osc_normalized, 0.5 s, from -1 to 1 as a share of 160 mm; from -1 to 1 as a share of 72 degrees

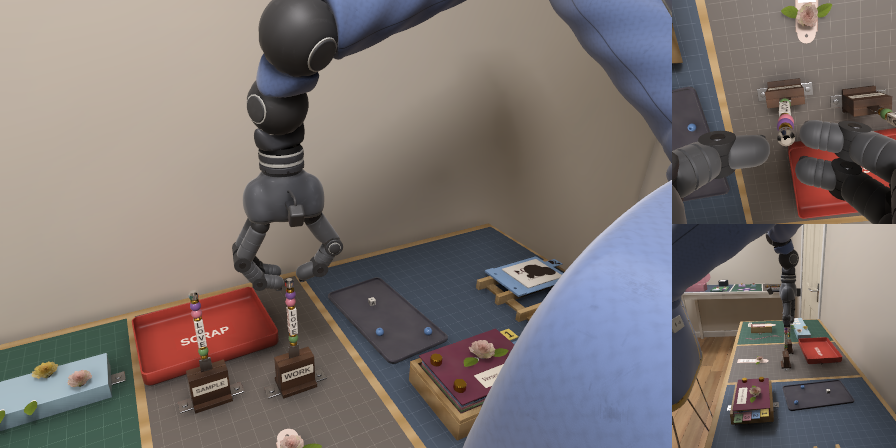R 542 106 203, 0 0 -100, 25 97 0, 20, tips 0 -22 159, 15 21 160, -15 20 160. Camera -28 330 609, 78 -42 -46, -48 -88 -1

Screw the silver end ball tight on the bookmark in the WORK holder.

[-0.004, 0.043, 0.002, 0.004, 0.002, 0.725, 0.73, 0.000, 0.000, 0.000, 0.000, 0.000, 0.000, 0.000, 0.000, 0.000]
